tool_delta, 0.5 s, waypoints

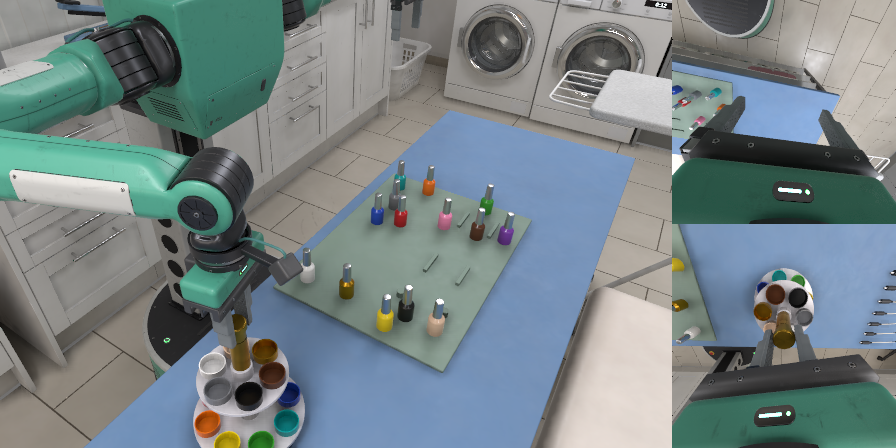R -125 507 440, 0 100 0, -36 0 -93, 31. L 182 411 1345, 1 100 0, 52 0 86, 110. Base. Camera 721, 0 61 79, 100 -1 0

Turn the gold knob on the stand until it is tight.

R500500500500500622469 L500500500500500500500 B500500500
